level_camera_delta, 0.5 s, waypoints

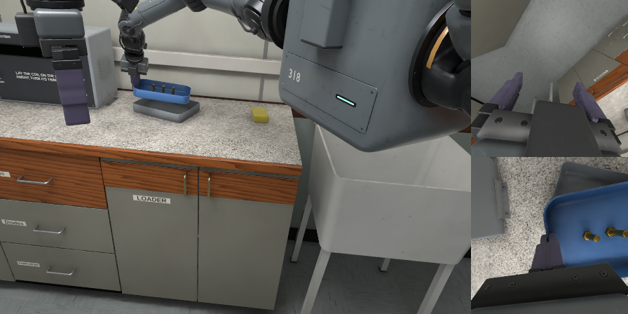R -373 431 1289, -13 93 33, 99 11 6, 2. L -216 177 441, 0 100 0, -44 0 90, 94. Base. Camera 1417, 3 50 87, 100 -6 0

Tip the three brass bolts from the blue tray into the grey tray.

R472457534499497522498 L500501500500500500500 B500500500
